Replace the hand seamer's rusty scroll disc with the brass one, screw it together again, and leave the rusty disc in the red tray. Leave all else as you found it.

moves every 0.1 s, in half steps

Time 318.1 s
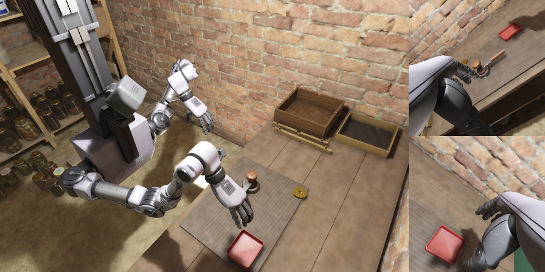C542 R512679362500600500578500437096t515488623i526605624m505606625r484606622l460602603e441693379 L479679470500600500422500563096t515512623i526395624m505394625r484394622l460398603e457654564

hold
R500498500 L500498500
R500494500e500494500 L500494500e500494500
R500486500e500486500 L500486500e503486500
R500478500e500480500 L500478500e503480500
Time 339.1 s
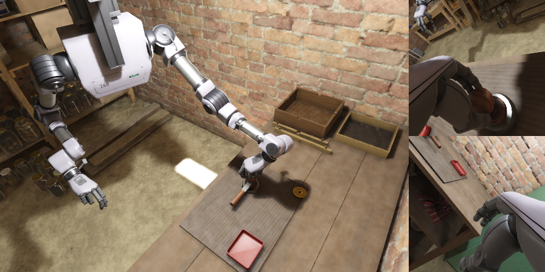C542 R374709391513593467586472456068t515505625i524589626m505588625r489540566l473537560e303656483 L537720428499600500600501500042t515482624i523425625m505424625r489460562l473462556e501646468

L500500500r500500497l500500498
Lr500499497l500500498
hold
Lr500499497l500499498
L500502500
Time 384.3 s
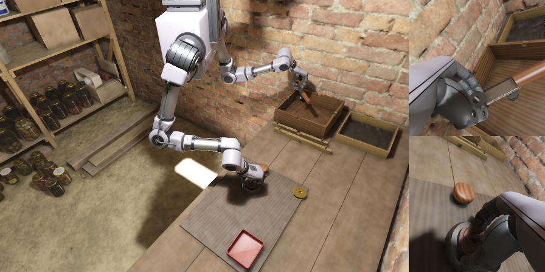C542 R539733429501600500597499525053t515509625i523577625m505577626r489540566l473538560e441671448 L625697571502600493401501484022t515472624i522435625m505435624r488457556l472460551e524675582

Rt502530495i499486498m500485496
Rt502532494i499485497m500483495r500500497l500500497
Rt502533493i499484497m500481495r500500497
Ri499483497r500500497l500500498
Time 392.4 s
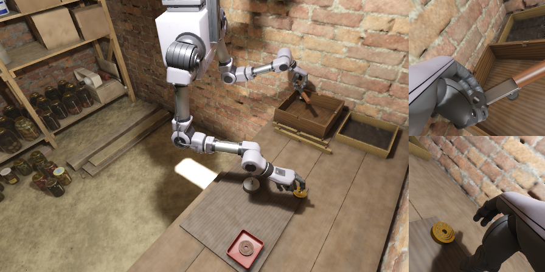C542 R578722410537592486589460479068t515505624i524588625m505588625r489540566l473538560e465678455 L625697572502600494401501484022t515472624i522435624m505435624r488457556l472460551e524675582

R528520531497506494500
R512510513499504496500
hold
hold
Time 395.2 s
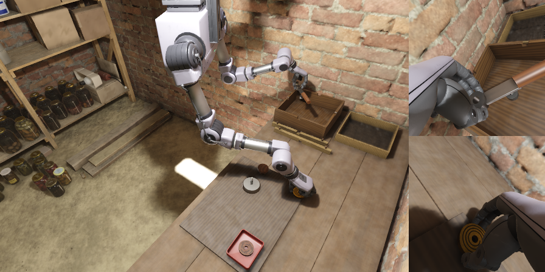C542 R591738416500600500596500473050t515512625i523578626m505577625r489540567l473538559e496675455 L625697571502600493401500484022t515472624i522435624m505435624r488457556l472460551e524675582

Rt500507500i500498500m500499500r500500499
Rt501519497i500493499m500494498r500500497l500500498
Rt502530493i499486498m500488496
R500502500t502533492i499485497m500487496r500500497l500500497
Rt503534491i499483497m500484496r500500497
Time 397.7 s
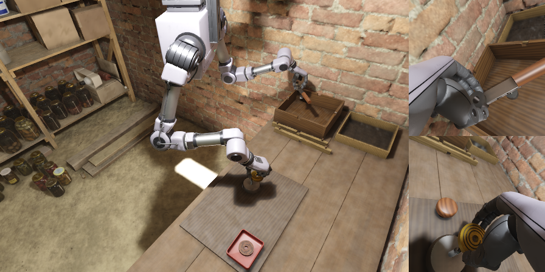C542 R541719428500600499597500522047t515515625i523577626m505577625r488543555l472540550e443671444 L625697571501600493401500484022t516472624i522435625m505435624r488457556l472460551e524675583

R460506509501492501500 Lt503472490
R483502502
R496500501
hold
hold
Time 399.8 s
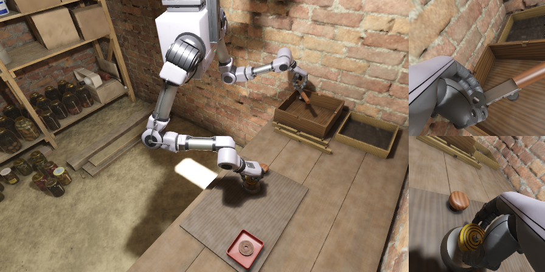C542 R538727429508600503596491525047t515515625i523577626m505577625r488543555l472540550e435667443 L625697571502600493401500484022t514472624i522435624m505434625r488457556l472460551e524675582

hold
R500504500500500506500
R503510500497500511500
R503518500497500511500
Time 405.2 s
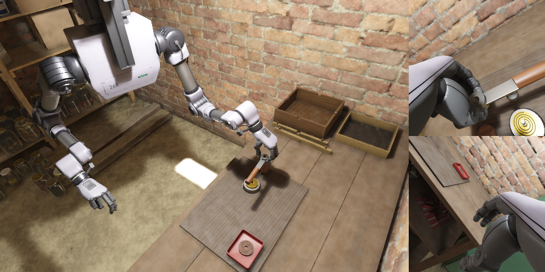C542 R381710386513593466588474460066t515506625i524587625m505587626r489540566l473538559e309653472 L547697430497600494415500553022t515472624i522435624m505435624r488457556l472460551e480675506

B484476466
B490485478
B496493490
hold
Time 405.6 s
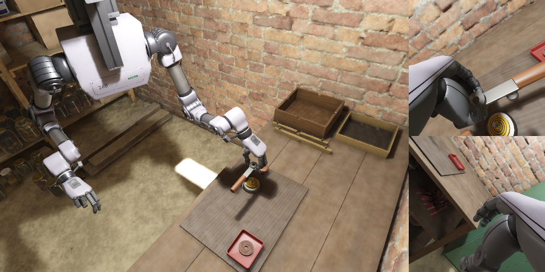C542 R369710388511593466585474455066t515506625i524587625m505587626r489540566l473538559e299653480 L537697422497600494418500558022t515472624i522435624m505435624r488457556l472460551e472675501

hold
hold
hold
L501512504499496501500
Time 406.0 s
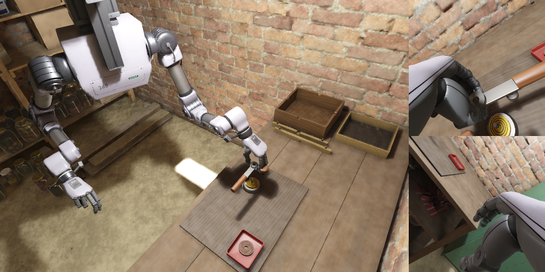C542 R369710387511593466585474455066t515506625i524587625m505587626r489540566l473538559e299653479 L537697422497600494418501557022t515472624i522435624m505435624r488457556l472460551e473675501

L501530510499492501500
L500554518500488503500
L502572523500484503500
L502578523500484503500
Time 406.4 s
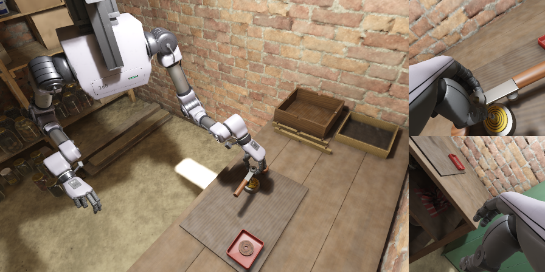C542 R369710387511593466585474455066t515506625i524587625m505587626r489540566l473538559e299653479 L538710426495600494413499549022t514472624i522435624m505435624r488457556l472460551e470676504

L501570516499488501500
L500550508499492501500
L500530503
hold
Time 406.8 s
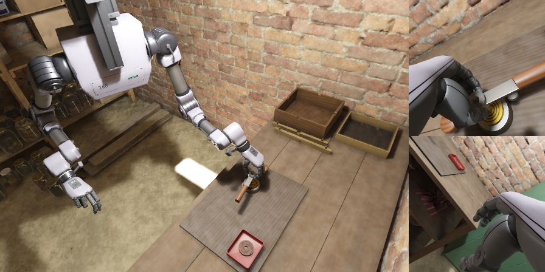C542 R369710387511593466585474455066t515506625i524587625m505587626r489540566l473538559e299653479 L538720428494600493411498545022t514472624i522435624m505435624r488457556l472460551e467677506

L500502500
hold
hold
L501504501497500497500
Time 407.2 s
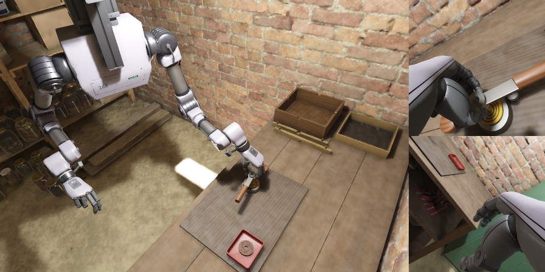C542 R369710387511593466585474455066t515506625i524587625m505587626r489540566l473538559e299653479 L538720428495600493411498545022t514472624i522435624m505435624r488457556l472460551e467677506

L501510501495500494500
L499514501496500493500
L497514500496500493500
L497514500t505471489i499514495
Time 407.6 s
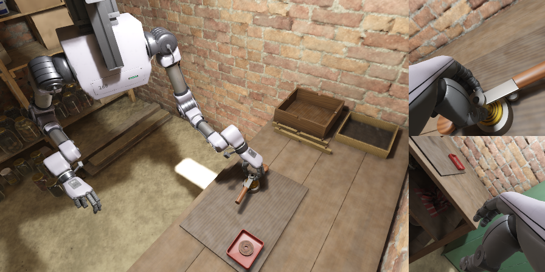C542 R369710387510593466585474455066t515506625i524587625m505587626r489540566l473538559e299653479 L538723428500600490411504545022t514472624i522435624m505435624r488457556l472460551e464677507

L497516503
L499512501
L500508500
L501504499
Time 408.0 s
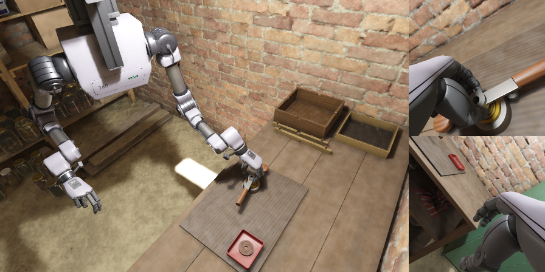C542 R369710387511593466585474455066t515506625i524587625m505587626r489540566l473538559e299653479 L537726428500599490411505545022t516472624i522435624m505435624r488457556l472460551e464677507

L504502499
L504502499
L504502499
hold
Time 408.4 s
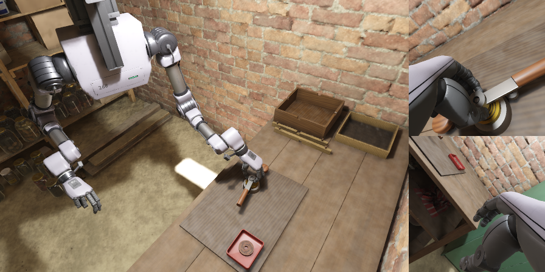C542 R369710387510593466585474455066t515506625i524587625m505587626r489540566l473538559e299653479 L538726428500599490411504545022t516472624i522435624m505435624r488457556l472460551e464677507

L501502499
hold
L500500500
hold
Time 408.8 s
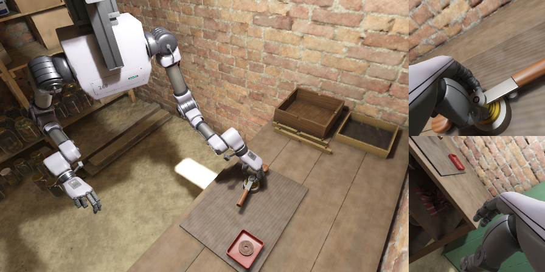C542 R369710387511593466585474455066t515506625i524587625m505587626r489540566l473538559e299653479 L538727428500599490411505545022t516472624i522435624m505435624r488457556l472460551e464677507

hold
L501502499501500504500t502471489
L501504499503500506500
L503510500504500507500
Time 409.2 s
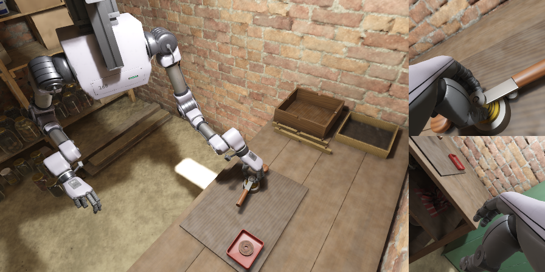C542 R369710387511593466585474455066t515506625i524587625m505587626r489540566l473538559e299653479 L538728428497600491411501545022t515472624i522435624m505435624r488457556l472460551e465677506

L503514500504500507500
L500512500
L500510500t502478493i499511497m500510497
Lt501492498i500504499m500503499
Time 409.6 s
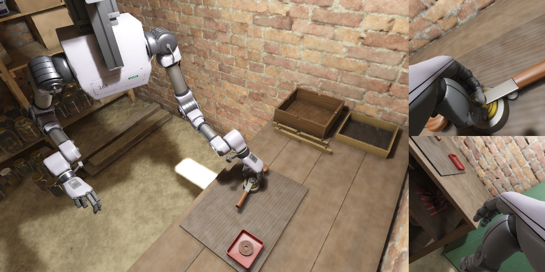C542 R369710387511593466585474455066t515506625i524587625m505587626r489540566l473538559e299653479 L538730428495600493411498545023t515472624i522435625m505434625r488457556l472460551e466677505

Lt500501500i500499500m500500499
Lm500499500
Lt500501500i500499500
Lm500499500
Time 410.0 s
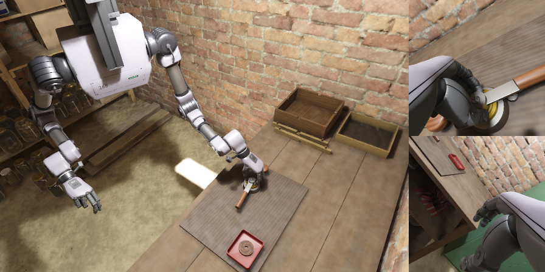C542 R369710387511593466585474455066t515506625i524587625m505587626r489540566l473538559e299653479 L538730428495600492411499545027t515475625i522433625m505433625r488457556l472460551e466677505

Lt500502500i500497500m500497500
Lt500504500i500496500m500496500
Lm500497500
Lm500499500r500502504l500501503
Lr500501505l500501504
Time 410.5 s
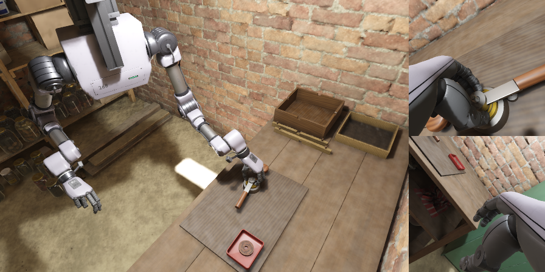C542 R369710387511593466585474455066t515506625i524587625m505587626r489540566l473538559e299653479 L538730428495600492411498545034t515478625i523429625m505429625r488457557l472460552e466677505

Lt500499500r500501505l500501504
Lt500499500r500501505l500501504
Lr500501504l500501504
Lm500499501r500501504l500501503
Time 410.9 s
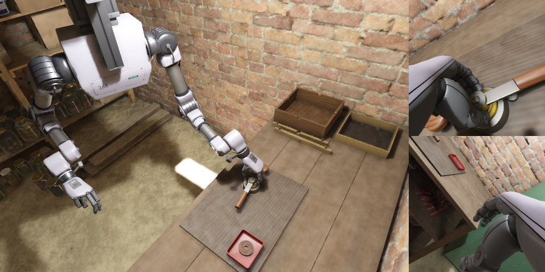C542 R369710387511593466585474455066t515506625i524587625m505587626r489540566l473538559e299653479 L538730428495600492411498545034t515478625i523429625m505429625r489459564l473461557e466677505

L500498500t500502500i500498501m500498501l500501502
L500486500t500505500i501494501m500494501
L501472501t500508500i501491500m500491500
L505460506500494500500t500511500i501490500m500489500
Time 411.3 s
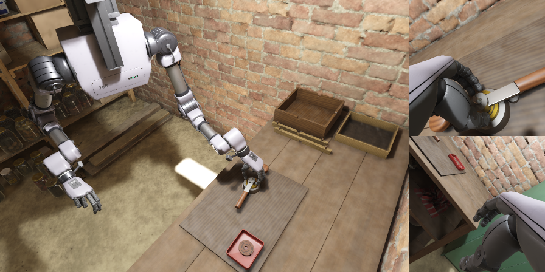C542 R369710387511593466585474455066t515506625i524587625m505587626r489540566l473538559e299653479 L538727428495600492411499545043t515482625i523424626m505424626r489460566l473462559e466677506

L511456515503488500500i501492500
L520468525504480499500
L527484533504472499500
L531496537506468497500
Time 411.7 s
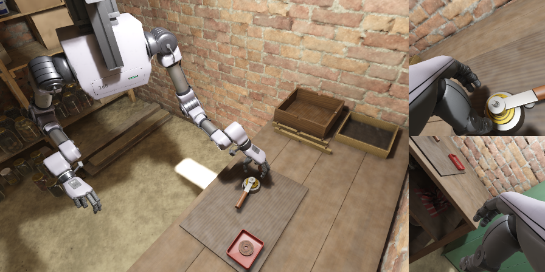C542 R369710387511593466585474455066t515506625i524587625m505587626r489540566l473538559e299653479 L542720433496600494405498531059t515490625i524416626m505416626r489460566l473462559e469676507

L532502539506466497500
L533504540506464497500
L533504540506464497500
L532504539506468497500
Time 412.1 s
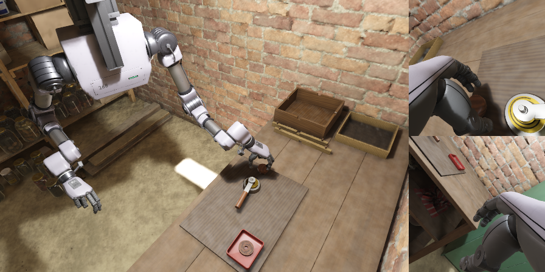C542 R369710387511593466585474455066t515506625i524587625m505587626r489540566l473538559e299653479 L549721442499600497400499505059t515490625i524416626m505416626r489460566l473462559e472676508

L529502536504470499500
L521502527504478499500
L515502516504486499500
hold
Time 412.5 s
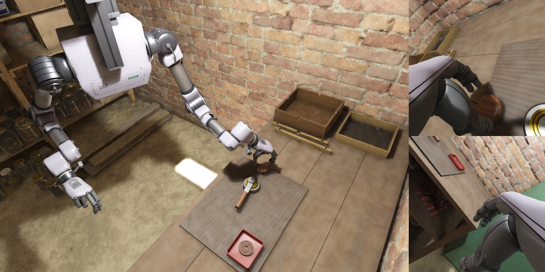C542 R369710387511593466585474455066t515506625i524587625m505587626r489540566l473538559e299653479 L554721448500600500401500488059t515490625i524416626m505416626r489460566l473462559e475675507

L501500501500498500500
hold
hold
L500502500500494500500t500497500i500501500m500502500
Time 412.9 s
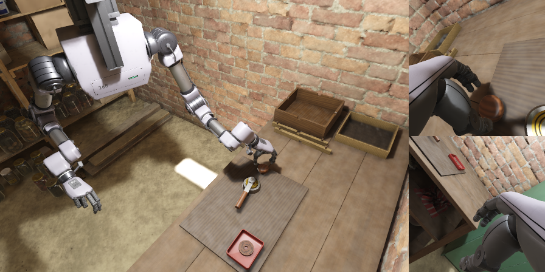C542 R369710387511593466585474455066t515506625i524587625m505587626r489540566l473538559e299653479 L554722448500600500401500487059t515490625i524416626m505416626r489460566l473462559e476675507

L500508500500488500500i500500499m500501500
L500516497500480500500t501490499i500503500m500504499r500500499
L501526499500474500500t500499500i500501500m500501500r500501500
L500534497500478500500i500502500m500501500
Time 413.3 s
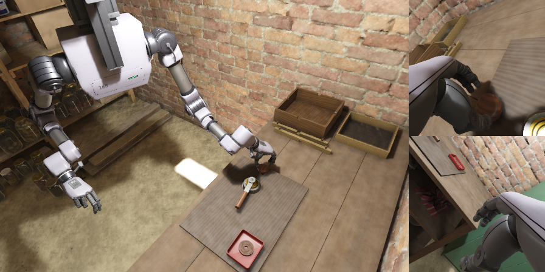C542 R369710387511593465585474455066t515506625i524587625m505587626r489540566l473538559e299653479 L555725448500600500404500473050t515484624i524418625m505419625r489460565l473462559e475675502

L500538500500484500500r500500501
L500532500t500502500
L500522500
L499512501
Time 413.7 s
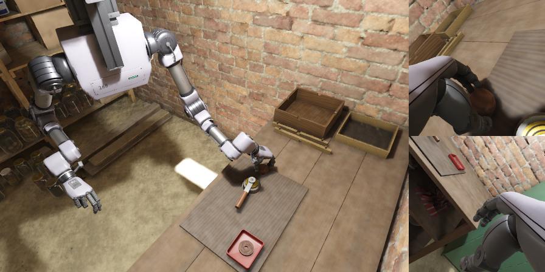C542 R369710387511593465585474455066t515506625i524587625m505587626r489540566l473538559e299653479 L555731448500600500406500466054t515487625i524419625m505419625r489460566l473462559e475675499

hold
L500500500
Lt500498500i500502500m500502500
Lt500495500i499505500m500505500
Lt500492500i499508500m500509500
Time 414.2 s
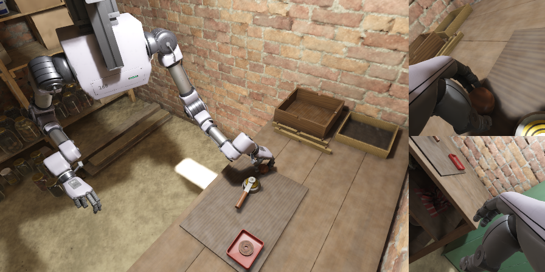C542 R369710387511593466585474455066t515506625i524587625m505587626r489540566l473538559e299653479 L555732448500600500406500466048t515485625i523422625m505422625r489460566l473462559e475675499

Lt500490500m500505500
Lt500500499i500499500m500501500
Lt501488498i500504499m500505498r500500498l500500499
Lt502477494i499511498m500511496r500500497l500500497
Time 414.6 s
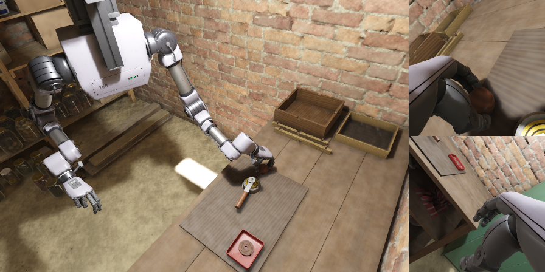C542 R369710387511593466585474455066t515506625i524587625m505587626r489540566l473538559e299653479 L555732448500600500406500466045t515484624i523423625m505423626r489460566l473462559e475675499

Lt503468492i499516497m500515495
Lr500500497
Lt502469491i499516497m500516495r500500497l500500498
Ll500500498
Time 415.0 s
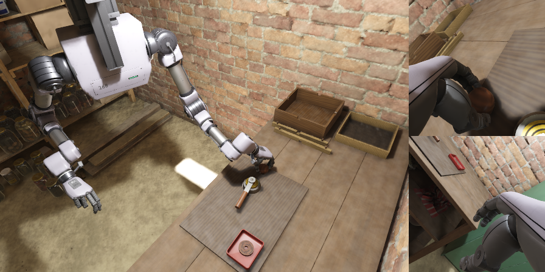C542 R369710387511593466585474455066t515506625i524587625m505587626r489540566l473538559e299653479 L555732448500600500406500466042t515481624i523424625m505424625r489460562l473462555e475675499

Lt503469491r500500497l500500498
Lm500517495l500499498
hold
L500490500i499516497r500499497l500499498
